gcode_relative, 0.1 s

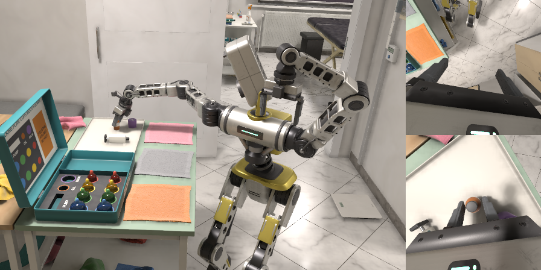R 51 -825 45, 11 -41 -91, -97 -26 0, 40. L 287 184 441, 0 0 -100, 0 100 0, 110. Base. Camera 1463 654 955, -76 -49 -43, -56 82 5

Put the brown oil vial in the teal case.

T1 G91 G1 X0.0 Y0.0 Z0.0 A0.0 B0.0 C0.0 S37.0
